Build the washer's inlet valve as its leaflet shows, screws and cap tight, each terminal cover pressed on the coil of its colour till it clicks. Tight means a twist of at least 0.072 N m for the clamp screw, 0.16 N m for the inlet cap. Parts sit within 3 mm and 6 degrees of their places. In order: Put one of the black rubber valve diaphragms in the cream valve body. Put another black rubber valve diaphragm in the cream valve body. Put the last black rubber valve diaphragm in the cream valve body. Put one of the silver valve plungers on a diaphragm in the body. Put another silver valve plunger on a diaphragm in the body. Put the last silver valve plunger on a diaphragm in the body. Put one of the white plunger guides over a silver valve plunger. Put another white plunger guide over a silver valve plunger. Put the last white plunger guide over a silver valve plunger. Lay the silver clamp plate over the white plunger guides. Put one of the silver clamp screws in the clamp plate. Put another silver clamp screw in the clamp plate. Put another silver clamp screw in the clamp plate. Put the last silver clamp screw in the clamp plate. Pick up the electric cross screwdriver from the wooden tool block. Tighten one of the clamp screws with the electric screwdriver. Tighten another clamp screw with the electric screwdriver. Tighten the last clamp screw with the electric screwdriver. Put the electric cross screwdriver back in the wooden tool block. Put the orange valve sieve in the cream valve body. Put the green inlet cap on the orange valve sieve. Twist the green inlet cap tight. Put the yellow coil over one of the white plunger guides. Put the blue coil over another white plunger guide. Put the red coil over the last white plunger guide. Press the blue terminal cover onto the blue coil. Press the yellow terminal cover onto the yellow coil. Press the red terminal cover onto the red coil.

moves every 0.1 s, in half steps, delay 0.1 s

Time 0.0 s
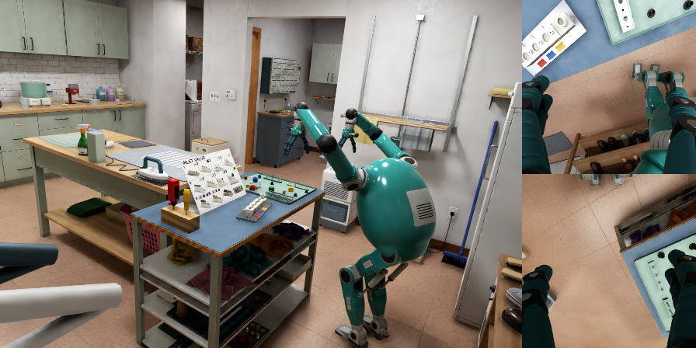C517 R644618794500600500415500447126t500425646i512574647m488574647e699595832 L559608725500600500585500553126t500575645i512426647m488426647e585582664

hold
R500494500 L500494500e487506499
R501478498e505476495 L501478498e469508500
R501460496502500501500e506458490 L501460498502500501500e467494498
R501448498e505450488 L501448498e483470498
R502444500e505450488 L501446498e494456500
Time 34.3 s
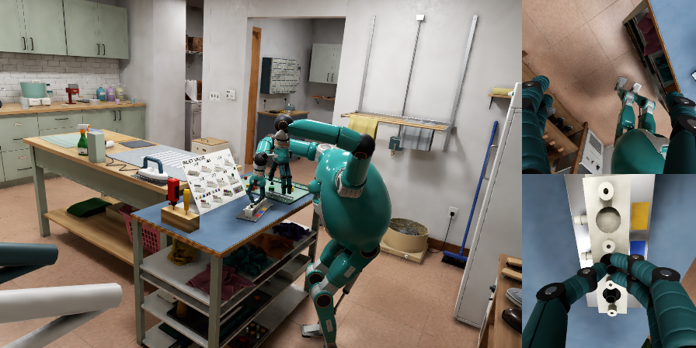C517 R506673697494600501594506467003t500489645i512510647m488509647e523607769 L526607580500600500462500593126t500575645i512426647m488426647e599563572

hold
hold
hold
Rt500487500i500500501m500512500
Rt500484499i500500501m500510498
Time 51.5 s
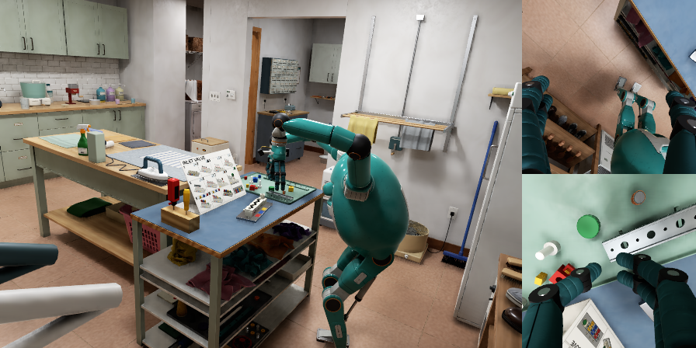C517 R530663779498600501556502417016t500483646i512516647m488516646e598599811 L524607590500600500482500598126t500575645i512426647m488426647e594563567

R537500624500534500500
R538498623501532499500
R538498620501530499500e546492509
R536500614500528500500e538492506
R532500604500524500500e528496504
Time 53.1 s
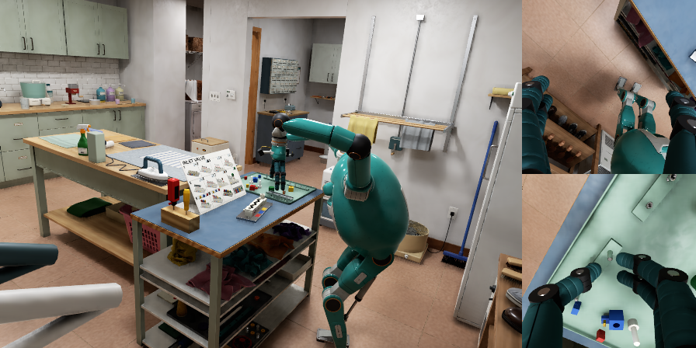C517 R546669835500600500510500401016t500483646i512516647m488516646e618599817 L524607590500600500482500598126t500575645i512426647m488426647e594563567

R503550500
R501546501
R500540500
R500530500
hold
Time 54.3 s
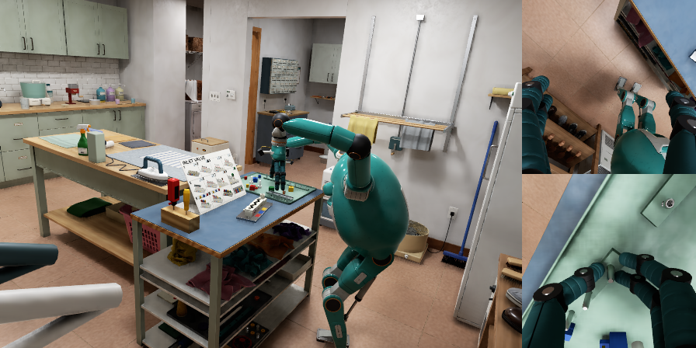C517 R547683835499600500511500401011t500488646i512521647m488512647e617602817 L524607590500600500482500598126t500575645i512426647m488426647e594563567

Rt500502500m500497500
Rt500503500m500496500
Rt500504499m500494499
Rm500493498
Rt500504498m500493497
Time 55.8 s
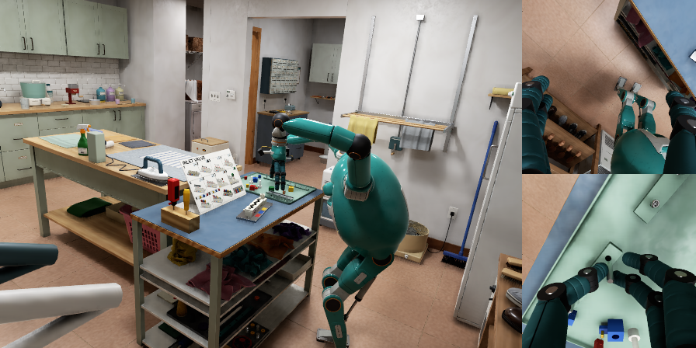C517 R546674833499600500512500401007t500491645i512523647m488508646e618600817 L524607590500600500482500598126t500575645i512426647m488426647e594563567

R467478391500480500500e478490494
R462486377499476499500e465492492
R459488374499474499500e458498490
R461490375500474500500e447502487
R462492374499472499500e440502482
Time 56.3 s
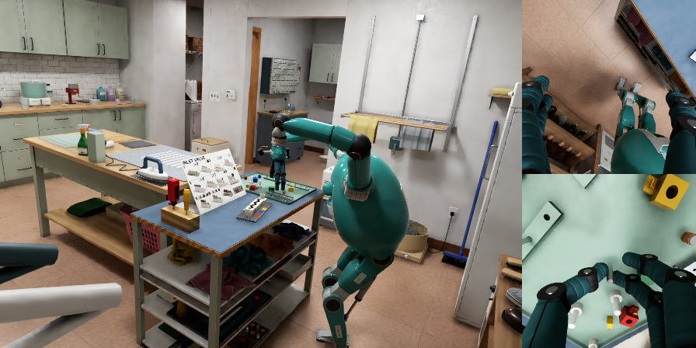C517 R538667805499600500531500405007t500491645i512523647m488508646e612598815 L524607590500600500482500598126t500575645i512426647m488426647e594562567

R459488374499472499500
R459490374500470500500
R461490375499470501500
R463488376497470500500
R462488374499470499500e417498446
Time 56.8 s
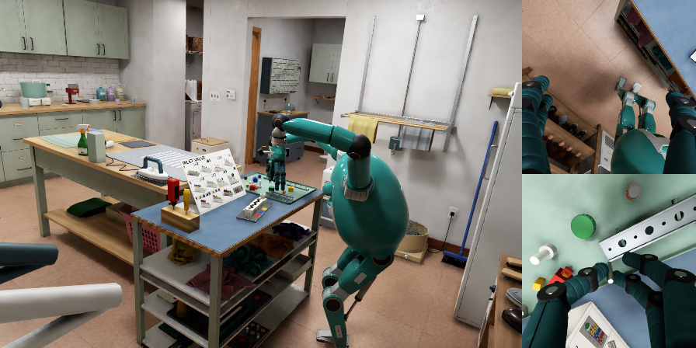C517 R528665771500600500555500417007t500491645i512523647m488508646e593599808 L524607590500600500482500598126t500575645i512426647m488426647e594563567

R461490375500470500500
R459490374500470500500
R461488375499470501500
R461488375499470501500e427496412
R461488375500470500500
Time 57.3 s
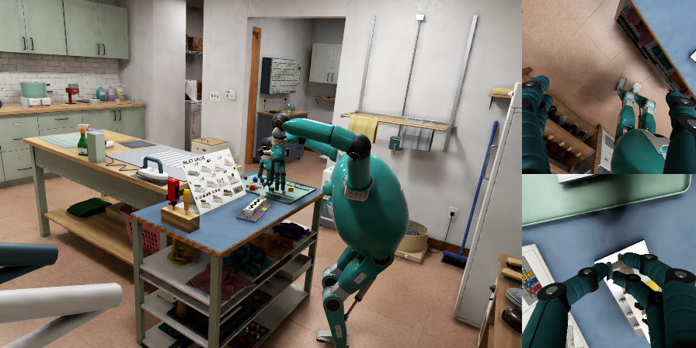C517 R518662737500600499576499435007t500491645i512523647m488508646e570600790 L524607590500600500482500598126t500575645i512426647m488426647e594562567

R462488374500472500500
R462490377499474501500
R464490386499478501500e458500397
R468490396499482501500e468496398
R472496411500484503500e476498407
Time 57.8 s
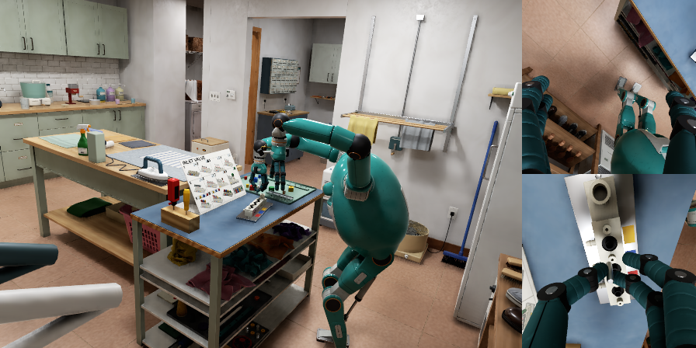C517 R508659704501600499590499457007t500491645i512523647m488508646e555600762 L524607590500600500482500598126t500575645i512426647m488426647e594562567

R477502426500486503500
R485518451500490500500
R491526473500494500500
R496520490
hold
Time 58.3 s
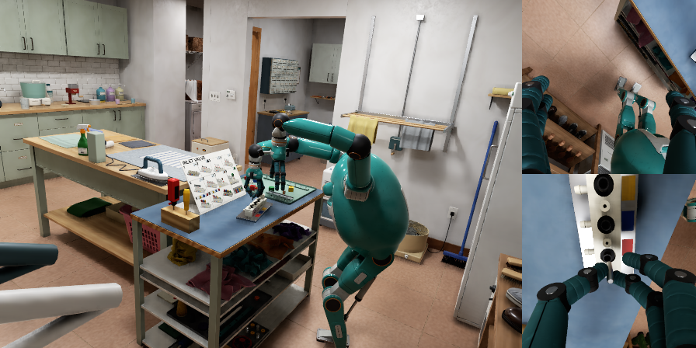C517 R503662687501600500594499467007t500491645i512523647m488508646e551603744 L524607590500600500482500598126t500575645i512426647m488426647e594562567

hold
hold
hold
R497512503492500497500
R494524503486500494500
R496526504489502494500
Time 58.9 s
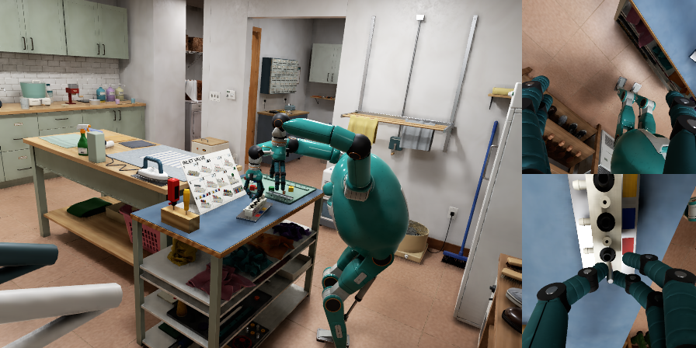C517 R503663686502600497594497467007t500491645i512523647m488508646e551604744 L524607590500600500482500598126t500575645i512426647m488426647e594562567

R499520501
R500512500
hold
hold
hold
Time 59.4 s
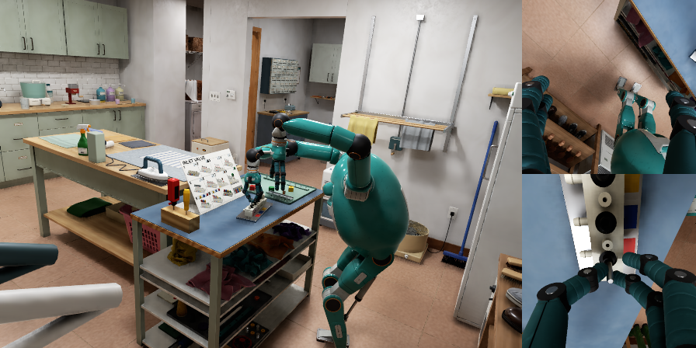C517 R502668687504600492594493466007t500491645i512523647m488508646e551608746 L524607590500600500482500598126t500575645i512426647m488426647e594563567

R500502500499498499500
R500506500
R500508500499500499500
R500508500499500499500
R500508500
R500510500
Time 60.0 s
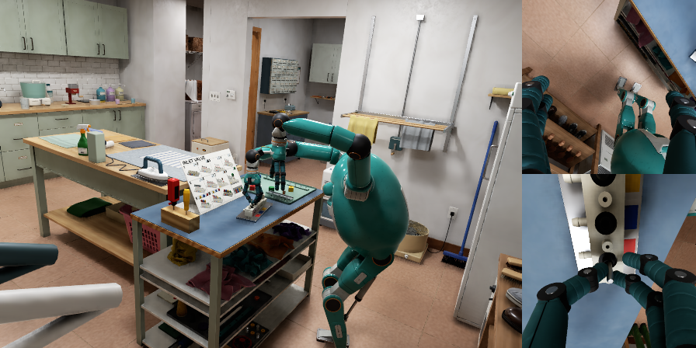C517 R502669687506599491594492467007t500491645i512523647m488508646e550609746 L524607590500600500482500598126t500575645i512426647m488426647e594563567

R500510500
R500510500
R501506499
hold
R500500500
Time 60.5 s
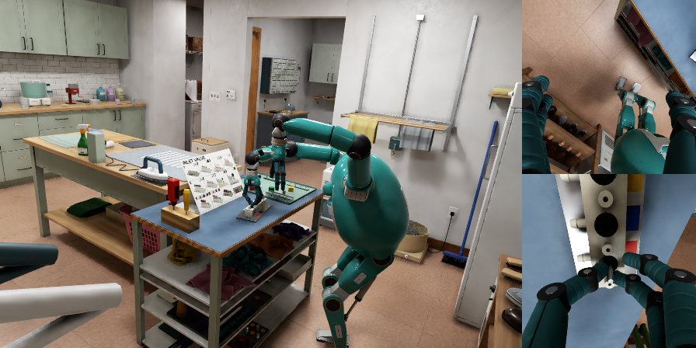C517 R502671686506599491594492467007t500491645i512523647m488508646e550610746 L524607590500600500482500598126t500575645i512426647m488426647e594563567

hold
hold
Rt500496500m500505500
Rt500483500m500511499
Rt500485498m500510498
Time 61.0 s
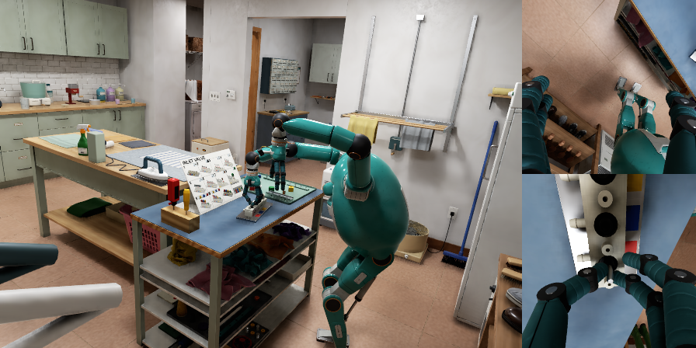C517 R502671686506599491594492467009t500490645i512523647m488509646e550610746 L524607590500600500482500598126t500575645i512426647m488426647e594563567

Rt500488499m500512499
Rt500499501m500506501
Rt500503502m500502502
Rt500504501m500499501
hold
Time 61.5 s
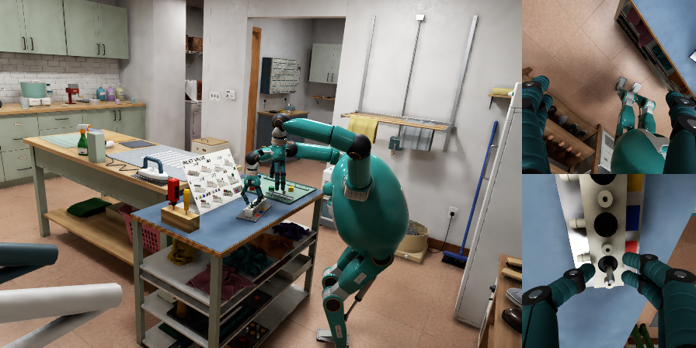C517 R502671686506599491594492467028t500477645i512523647m488522646e550610746 L524607590500600500482500598126t500575645i512426647m488426647e594563567

hold
Rm500499500
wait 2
R503500500
hold
R500500500
hold
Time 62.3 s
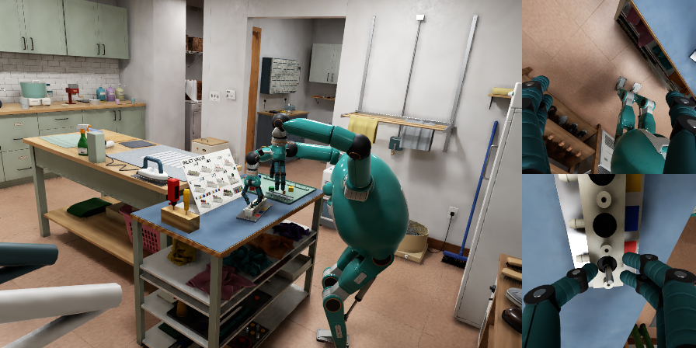C517 R502671687506599491594492467025t500479645i512523647m488520646e550610746 L524607590500600500482500598126t500575645i512426647m488426647e594563567

hold
R501472501t500504500i500495500m500497500
R503448509500504500500
R511448547500510500500i500495500e510464548
R521468587500518500500t500507498i500494498m500495499e519470588
R526484616501524501500t500501500i500499500m500500501
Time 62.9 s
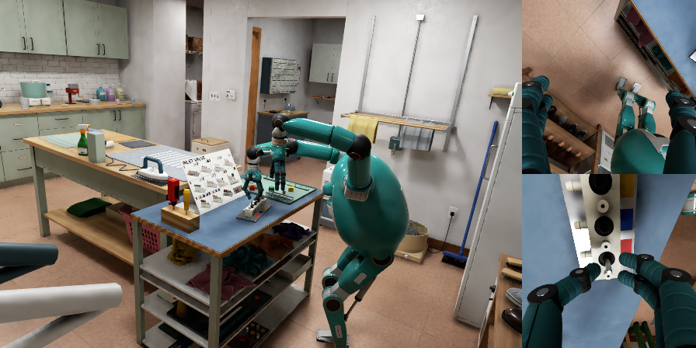C517 R503664690505599491593492464018t500482645i512519647m488517646e551606751 L524607590500600500482500598126t500575645i512426647m488426647e594563567

R530496626503526500500t500498500i500499500
R531502627501528499500t500497501m500501501
R530498626501530499500e556490601
R531500627503530500500e562486593
R531500627504530499500e564492583
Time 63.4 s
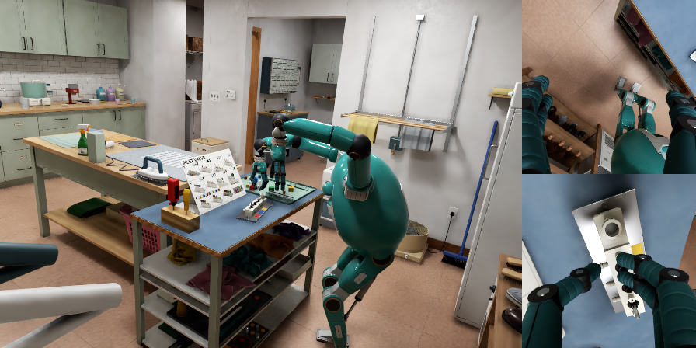C517 R510661723502600492581494442017t500483645i512516646m488517647e563603781 L524607590500600500482500598126t500575645i512426647m488426647e594563567

R529500628503532497500e568496576
R529500628501534499500e573492569
R529498628503534500500e573490561
R531502627504534499500e570492552
R530502626504534499500
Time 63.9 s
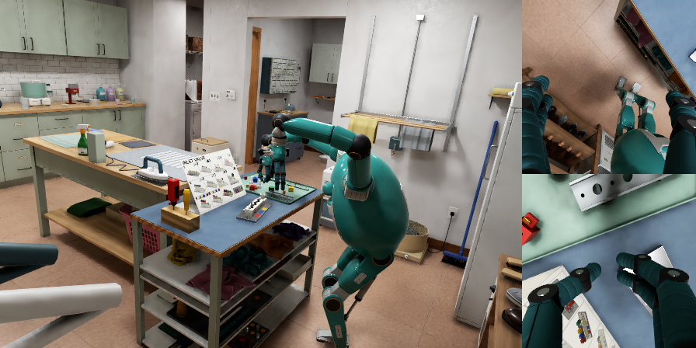C517 R518661758500600494560495420017t500482645i512516646m488517647e582600801 L524607590500600500482500598126t500575645i512426647m488426647e594562567

R528498627503534500500
R529498628503534500500
R531500627504534499500
R530500626504532499500e547494519
R528500627501532499500e541494514
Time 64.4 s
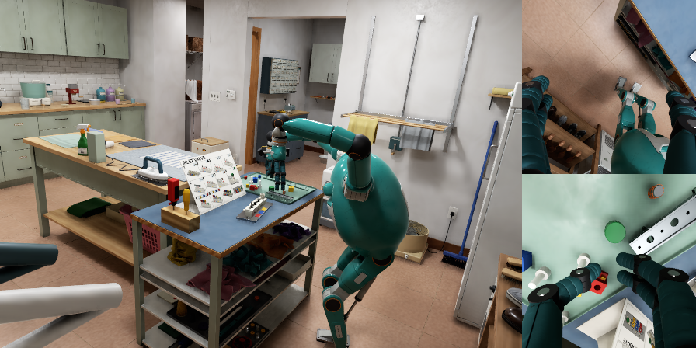C517 R526661793499600497532497405017t500482645i512516646m488516647e600600811 L524607590500600500482500598126t500575645i512426647m488426647e594563567

R528500627501530499500e534494510
R529502626504528499500e524500508
R527498617504526499500
R526502604501522499500
R520514586503518500500
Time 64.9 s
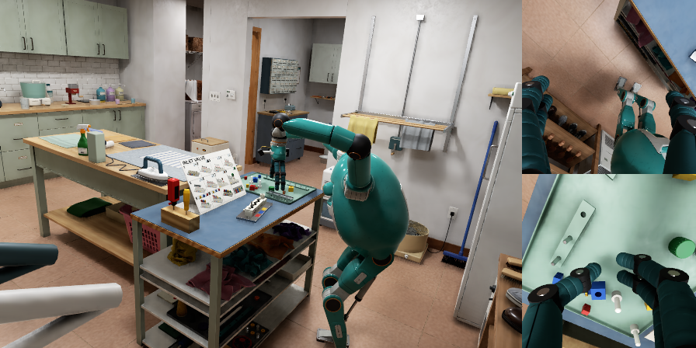C517 R533661826499600499505499400017t500482645i512516646m488516647e607599814 L524607590500600500482500598126t500575645i512426647m488426647e594562567

R515528566504514499500
R509536539501508499500
R502538517500506500500
R501524504
R500508500
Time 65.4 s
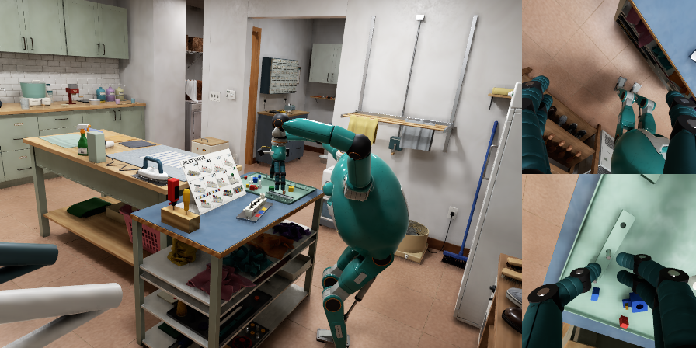C517 R536669841500600499494499400017t500482645i512516646m488516647e606603814 L524607590500600500482500598126t500575645i512426647m488426647e594562567

hold
hold
R500520500
R500540500503500500500
R500550500
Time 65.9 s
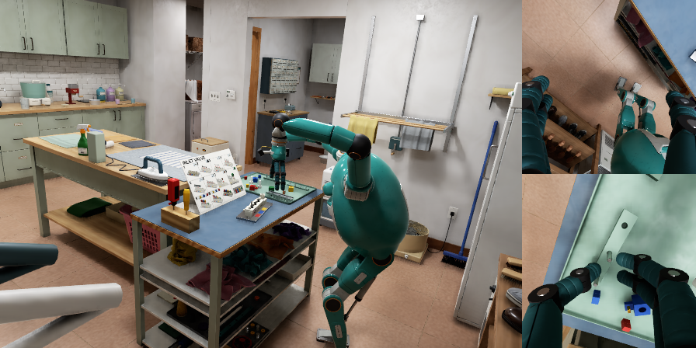C517 R536671841500600499493499400017t500482645i512516646m488516647e606604815 L524607590500600500482500598126t500575645i512426647m488426647e594562567

R500546500
R500536500
R500528500
hold
R500504500
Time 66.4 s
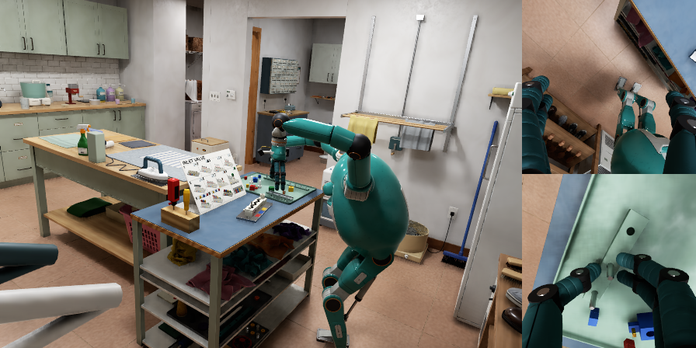C517 R536682841500600500493500400017t500482645i512516646m488516647e605608815 L524607590500600500482500598126t500575645i512426647m488426647e594562567

R500500500
hold
Rt500508500i500507500m500492499
hold
hold
Rt500503500m500497500
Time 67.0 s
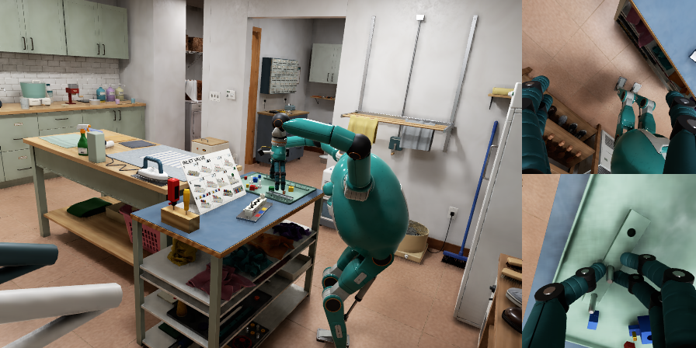C517 R536683841500600500493500400010t500489645i512522646m488510646e605608815 L524607590500600500482500598126t500575645i512426647m488426647e594562567

Rt500502500m500497500
Rt500503500m500495500
Rt500504499m500494499
Rt500504499m500493499
Rt500504498m500493497
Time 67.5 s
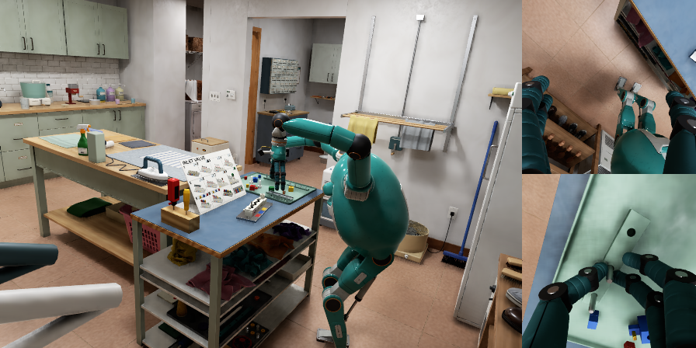C517 R536683841500600500493500400008t500491646i512523646m488509648e605608815 L524607590500600500482500598126t500575645i512426647m488426647e594562567

Rm500492496
hold
hold
R500490500
R500482500
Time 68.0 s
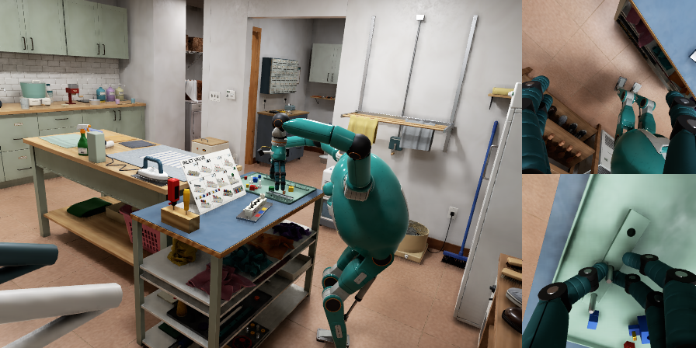C517 R536683841500600500493500400008t500491646i512523646m488508647e605608815 L524607590500600500482500598126t500575645i512426647m488426647e594562567

R500474500
R500468497e500484500
R496458484499496499500e503476497
R491452461499490499500
R484460427500482500500
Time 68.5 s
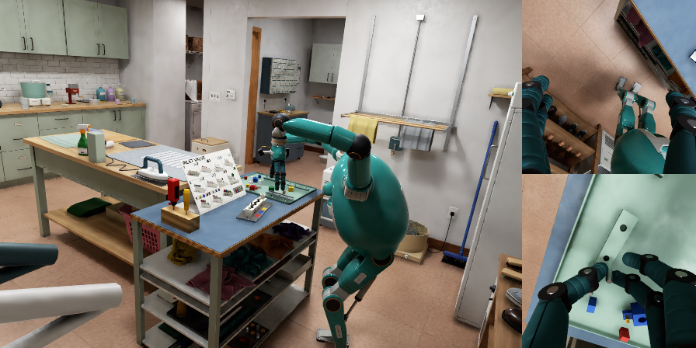C517 R536674839500600500495500400008t500490646i512523646m488508647e606604815 L524607590500600500482500598126t500575645i512426647m488426647e594563567

R477476399500476500500
R473486383499472499500
R470488377499470499500
R473488377500470500500e472494491
R473490377499468501500e465492489
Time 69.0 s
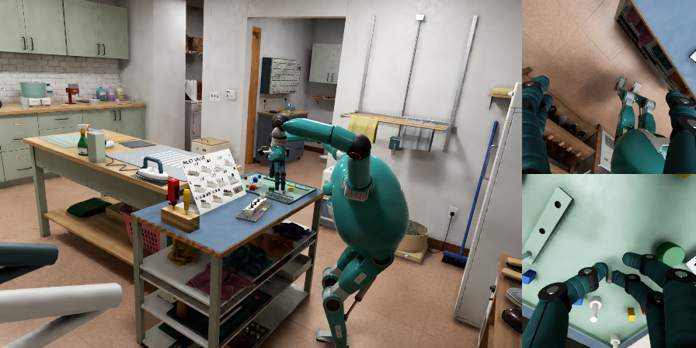C517 R531668814500600500516500401008t500490646i512523646m488508647e605601814 L524607590500600500482500598126t500575645i512426647m488426647e594563567

R472488376497466500500e460494483
R473490377499466499500e450502478
R472488379499466499500e444498473
R473490377499464499500
R472488376499464501500
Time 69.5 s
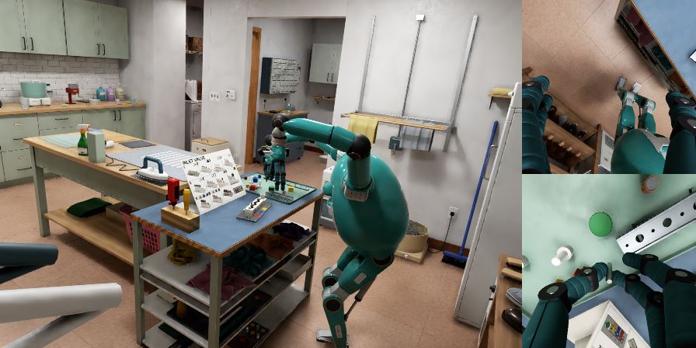C517 R523665777500600500549500413008t500490646i512523646m488508647e593600808 L524607590500600500482500598126t500575645i512426647m488426647e594563567

R472488376499464501500
R473488377499464499500
R473488377499464499500e431494438
R470488377499466501500
R473488377499468501500
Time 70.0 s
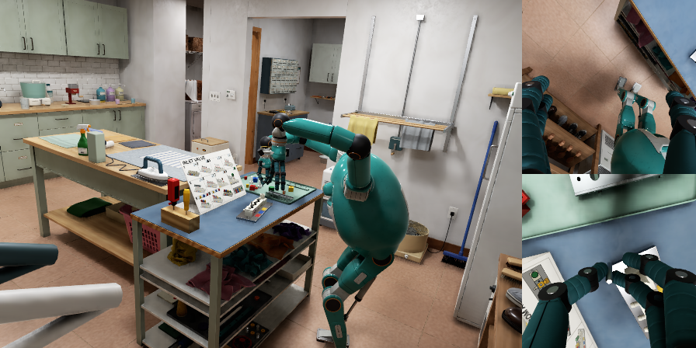C517 R516661744500600500575499434008t500490646i512523646m488508647e575600795 L524607590500600500482500598126t500575645i512426647m488426647e594563567

R475490379500468500500
R474488382500470500500
R474490390499474501500e452496413
R478490400499478501500e461490414
R480496414500482500500
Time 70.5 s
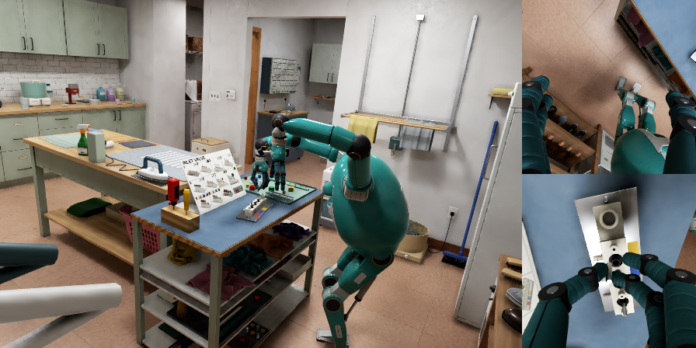C517 R509659712501600499590499456008t500490646i512523646m488508647e559601772 L524607590500600500482500598126t500575645i512426647m488426647e594563567

R484504430500484500500
R490518454499490501500
R495524474499494501500
R496520490
hold
